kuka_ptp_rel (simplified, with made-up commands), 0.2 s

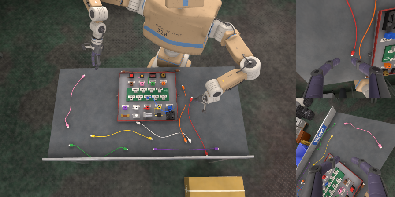R joints 144 56 -123 121 -68 -2 -76, 464 -351 284, 59 2 -80, -53 -75 -41, 28, tips 0 -22 146, 0 22 146. L joints 114 41 -122 97 -73 28 -110, 365 313 117, -20 -11 -97, 29 -96 5, 28, tips 0 22 146, 0 -22 147. Torso joints 480. Base. Camera 914 186 1437, -31 -13 -94, -39 92 0

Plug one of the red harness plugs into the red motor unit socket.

R: PTP_REL {A1 0.13, A2 0.10, A3 0.02, A4 0.20, A5 -0.09, A6 0.00, A7 0.10}
R: GRIP(28.0)
L: PTP_REL {A1 0.07, A2 0.13, A3 0.05, A4 0.26, A5 -0.01, A6 -0.08, A7 0.14}
L: GRIP(27.4)
SET_base({forward 11.2, left -8.1, turn_left -4.41})
